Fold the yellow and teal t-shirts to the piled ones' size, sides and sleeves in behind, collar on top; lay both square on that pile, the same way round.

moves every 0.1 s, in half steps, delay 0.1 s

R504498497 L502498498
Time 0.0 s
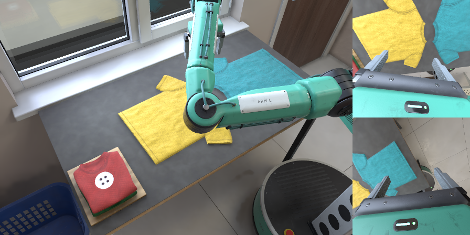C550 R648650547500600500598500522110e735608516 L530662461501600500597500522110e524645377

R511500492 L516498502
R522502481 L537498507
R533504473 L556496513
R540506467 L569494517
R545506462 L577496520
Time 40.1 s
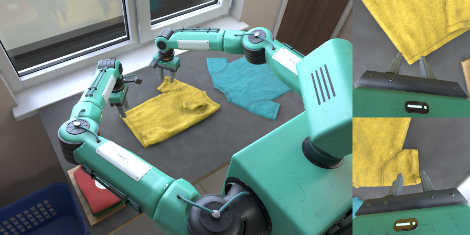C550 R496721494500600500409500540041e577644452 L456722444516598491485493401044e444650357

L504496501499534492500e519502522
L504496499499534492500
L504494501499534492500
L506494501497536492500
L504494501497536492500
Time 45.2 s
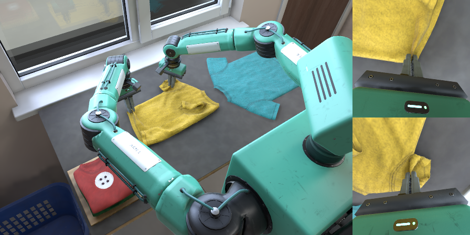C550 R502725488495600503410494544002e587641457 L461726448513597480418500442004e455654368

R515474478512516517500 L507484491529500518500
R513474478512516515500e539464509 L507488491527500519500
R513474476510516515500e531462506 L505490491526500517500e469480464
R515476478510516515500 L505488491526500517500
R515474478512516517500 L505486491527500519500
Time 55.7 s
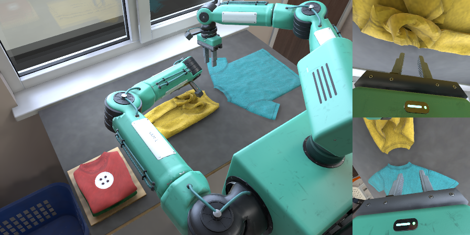C550 R545699495514597478447526581039e618627464 L506722475473589538418500442034e469649380

L518498469
L520498469
L520498469
L520498469
L518498469
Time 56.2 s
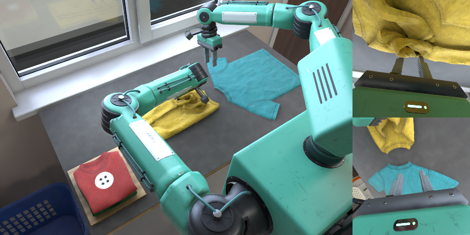C550 R545698495514597478447526581039e618627464 L512723468473588538418500442034e467650379

L518498469
L520496471
L522494471
L522492471
L522492471
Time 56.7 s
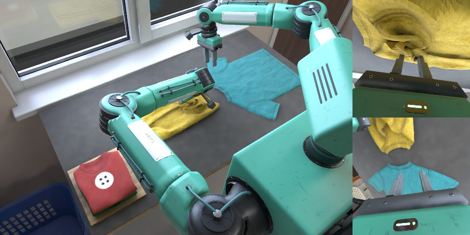C550 R545698495514597478447526581039e618627464 L517722460473588538418500442034e466649378

L522494471
L522494469
L524496467e502496502
L528500464e504496503
L529502462
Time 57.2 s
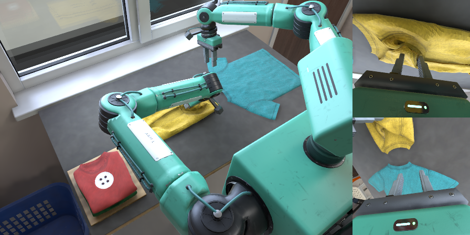C550 R545698495514597478447526581039e618627464 L524721453473588538418500442034e465648378

L527498462
L525480475498500498500
L522460485496500497500
L521448491494500497500
L521450491494500497500
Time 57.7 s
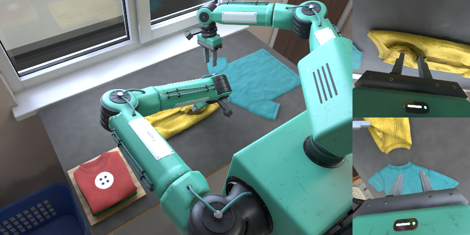C550 R545698495514597478447526581039e618627464 L530716446474589537418500442034e466646379

L513470492
hold
L498498498
hold
hold
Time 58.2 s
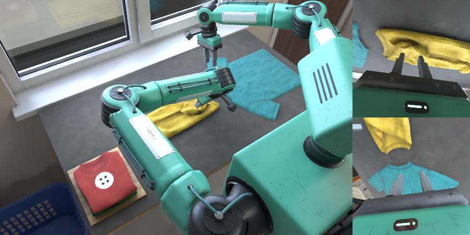C550 R545698495514597478447526581039e618627464 L533711446475591534418499442034e467643379

hold
R499496496
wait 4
R504498497 B500499502
R508498497 L504498499500502500500 B500498505
R514496498500502500500 L508498501500504500500 B500496508
R518496500500504500500 L510498501500504500500 B499495509
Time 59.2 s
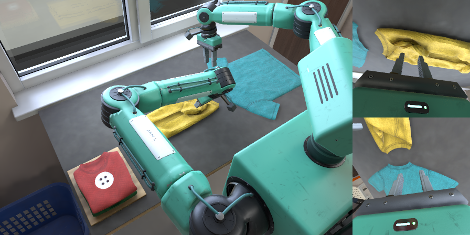C550 R545698495514597478447526581039e619627465 L532711446475591534418499442034e468643379

R520498499500506500500 L512498500500504500500 B499495511
R522498499500506500500 L514498502500506500500 B499494514
R524496499500506500500e516494500 L514498502502506498500 B499493516
R528498498500506498500 L517500504502508498500 B499492518
R534496500500508500500 L519498504500508500500 B500491519
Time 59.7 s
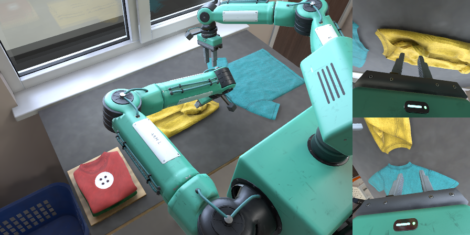C550 R545698495514597478447526581039e620626468 L533711445476591534418500442034e469643376

R536498499502508500500 L519496506500508500500 B499491521
R536498501500510500500 L521498505500508500500 B499490522
R536496499500510500500 L523498503500510500500 B499490522
R538496501500510500500 L523498505500510500500 B499489523
R540498501500508500500 L523498507500510500500 B499489524
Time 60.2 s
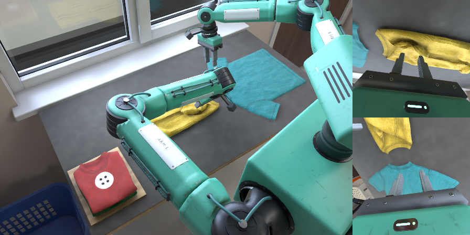C550 R545698495514597478448526581039e623625474 L533711446476591534418500443034e472644372

R538496499500508500500 L523498505502510500500 B499489524
R538496499500510498500e530496500 L525498505502510500500 B499490523
R538498499500510498500e530496500 L523498503500508500500 B499490523
R538498499500508500500e532496500 L521498503500508500500 B499490523
R538498501500508500500e536500499 L521498505500508500500 B499490522
